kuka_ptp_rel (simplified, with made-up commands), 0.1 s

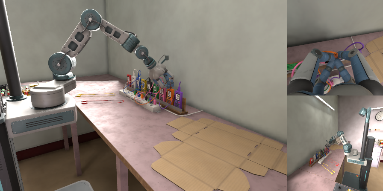R joints -50 79 31 99 -7 10 123, 689 -109 141, 62 -20 -76, -69 -59 -42, 1, tips 0 -12 152, 19 0 158, 0 8 152, -8 0 152. Torso joints 574. Base. Camera -42 -921 416, 54 79 -30, 83 -56 1

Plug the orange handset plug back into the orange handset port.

GRIP(0.0)
